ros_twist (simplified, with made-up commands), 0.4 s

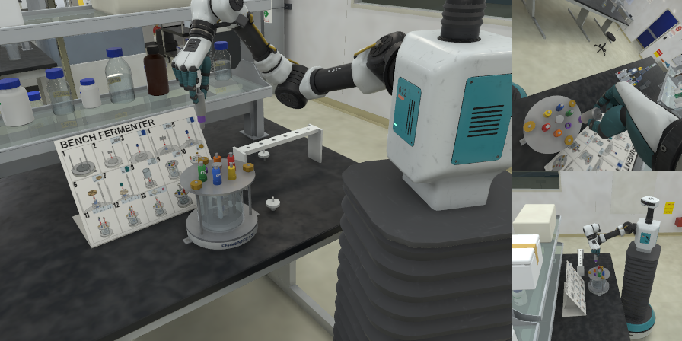R 439 -347 382, 0 0 -100, 57 82 0, 10, tips 15 29 124, 15 63 125, 7 45 63, -10 43 56, -22 42 51. Base. Camera 451 695 710, -12 -88 -46, -99 16 -4

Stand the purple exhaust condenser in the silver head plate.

twist: {linear: {x: 0.002, y: -0.001, z: -0.100}, angular: {x: 0.00, y: 0.00, z: 0.00}}
gripper: {position: 0.000}
thumb: {thumb_x: 0.000, thumb_y: 0.000, thumb_z: 0.000}
index: {index_x: 0.000, index_y: 0.000, index_z: 0.000}
middle: {middle_x: 0.000, middle_y: 0.000, middle_z: 0.000}
ring: {ring_x: 0.000, ring_y: 0.000, ring_z: 0.000}
little: {little_x: 0.000, little_y: 0.000, little_z: 0.000}
cmd_vel: {linear: {x: 0.000, y: 0.000}, angular: {z: 0.000}}
